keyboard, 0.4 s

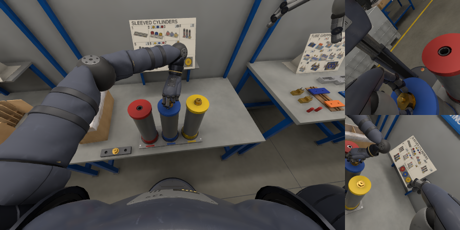R 359 138 379, 0 100 -1, -70 1 71, 96, tips 15 -32 111, 21 124 112, 4 125 112, -12 126 109, -30 121 88. L -19 434 380, 0 100 0, 27 0 96, 28, tips 15 -26 124, 24 -68 125, 7 -69 125, -10 -43 56, -22 -42 51. Base. Head 0 55. Camera 1506, 0 82 57, 100 0 0

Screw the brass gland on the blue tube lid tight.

L> d1 s1 q8 z5 thumb 2 12 2 index 0 -5 1 middle 0 -8 2
